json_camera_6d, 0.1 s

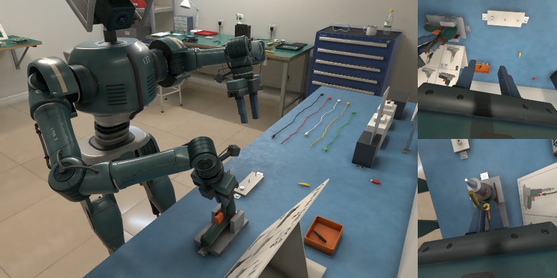R 38 167 862, 25 64 72, 81 27 -52, 11. L 126 -67 962, 19 96 22, 72 -29 63, 44. Base. Camera 1477, 0 -88 -47
{"right": {"position": [0.038, 0.167, 0.862], "rotation": [0.532, -0.716, 0.453, 0.809, 0.271, -0.522], "gripper": 0.011}, "left": {"position": [0.126, -0.067, 0.962], "rotation": [-0.668, -0.042, 0.743, 0.721, -0.287, 0.631], "gripper": 0.044}, "base": [0.000, 0.000, 0.000]}

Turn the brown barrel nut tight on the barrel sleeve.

{"right": {"position": [0.038, 0.166, 0.860], "rotation": [0.532, -0.716, 0.453, 0.809, 0.271, -0.522], "gripper": 0.032}, "left": {"position": [0.125, -0.067, 0.962], "rotation": [-0.667, -0.042, 0.744, 0.721, -0.287, 0.631], "gripper": 0.044}, "base": [0.000, 0.000, 0.000]}
